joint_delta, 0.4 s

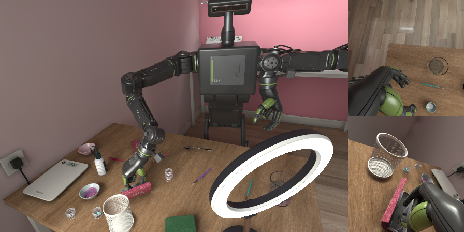R joints 83 42 -110 81 50 -73 108, 575 -339 26, -1 -1 -100, 59 -81 0, 11, tips 15 28 124, 16 65 125, 7 43 74, -10 41 66, -21 39 60. L joints 101 44 -90 127 -89 93 22, 402 126 226, 43 -48 -77, 29 -73 62, 47, tips 15 -16 124, 24 -77 125, 6 -78 125, -10 -40 66, -21 -39 59. Torso joints 375. Base. Camera 1119 -17 621, -87 -23 -45, -21 97 -8

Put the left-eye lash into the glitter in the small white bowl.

R500504500510497496504499t500500500i499500500m500500500r500500500l500500500 L500500500500500500500499t500500500i500499500m500500500r500500500l500500500 B500500500
